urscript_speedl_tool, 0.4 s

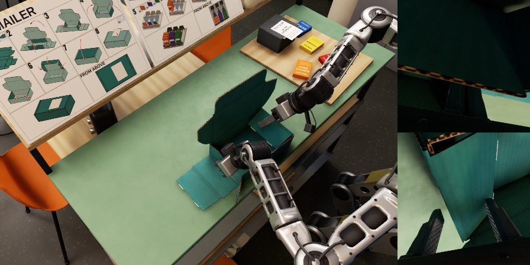R 223 870 676, -52 84 14, -69 -32 -65, 58. L 68 906 541, -36 85 38, -72 0 -69, 2. Base. Camera 925, 0 81 59, 100 0 0

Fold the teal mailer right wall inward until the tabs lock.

speedl(in_tool([0.020, -0.003, 0.006, 0.40, -0.21, -0.10]), a=5) # right
rq_move(153) # right
speedl(in_tool([0.000, 0.000, 0.000, 0.00, 0.00, 0.00]), a=5) # left
rq_move(254) # left
set_base([0.000, 0.000, 0.000])
